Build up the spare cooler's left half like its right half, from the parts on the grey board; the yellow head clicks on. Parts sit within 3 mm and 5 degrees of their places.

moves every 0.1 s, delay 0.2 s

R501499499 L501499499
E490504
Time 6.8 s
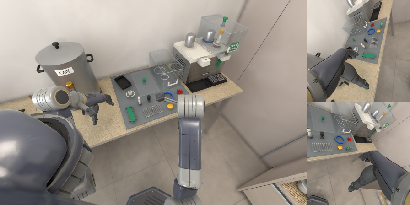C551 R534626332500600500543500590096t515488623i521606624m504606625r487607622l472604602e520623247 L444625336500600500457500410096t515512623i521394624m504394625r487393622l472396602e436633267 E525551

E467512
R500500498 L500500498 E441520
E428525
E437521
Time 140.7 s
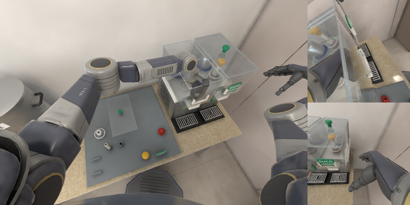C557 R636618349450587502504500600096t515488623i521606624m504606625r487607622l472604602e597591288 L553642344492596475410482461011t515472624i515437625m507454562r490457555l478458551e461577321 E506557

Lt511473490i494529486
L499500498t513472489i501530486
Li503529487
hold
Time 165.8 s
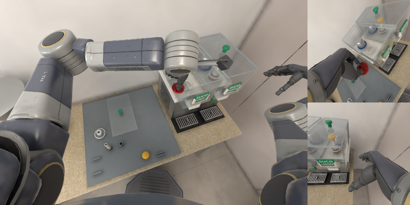C557 R636618349450587502504500600096t515488623i521606624m504606625r487607622l472604602e597591288 L524595332504600495487496401004t515467624i516442625m506455563r490457556l478458551e441559324 E506557

L524500544501495500500e525497499
L522513545501495500500e525505499
Re501497500 L520522543501495499500e525511498
L517532539501496499500e523514497
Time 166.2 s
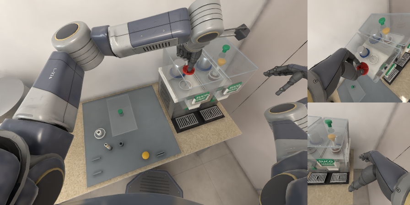C557 R636618349450587502504500600096t515488623i521606624m504606625r487607622l472604602e597591288 L536591350504600495494496400004t515467624i516442625m506455563r490457556l478458551e452554324 E506557

L513538535501496500500
L509540527502496500500
L506543518502497499500
L502544510
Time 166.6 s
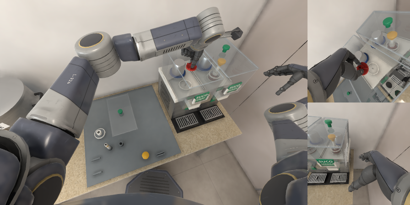C557 R636618349450587502504500600096t515488623i521606624m504606625r487607622l472604602e597591288 L543605367504600495501495400004t515467624i516442625m506455563r490457556l478458551e463559322 E506557

L499542503501499500500t505467484e504519496
L498538499e505515497
L498533499
L499524499
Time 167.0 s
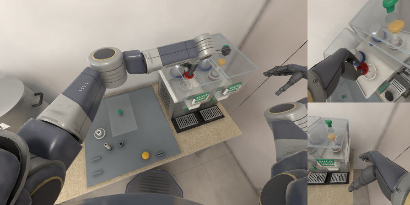C557 R636618349450587502504500600096t515488623i521606624m504606625r487607622l472604602e597591288 L545624371505600496503496400003t515467624i516442625m506455563r490457556l478458551e467569321 E506557

L499514499
L498506498
hold
hold
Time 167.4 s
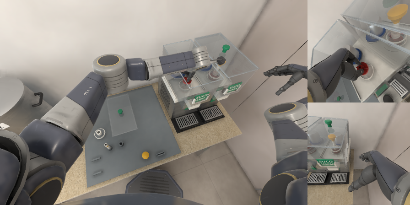C557 R636618349450587502504500600096t515488623i521606624m504606625r487607622l472604602e597591288 L545633371505600497503496400003t515467623i516442625m506455563r490457556l478458551e468573320 E506557

hold
L499499499
hold
L499500498
L498502498
L497504498
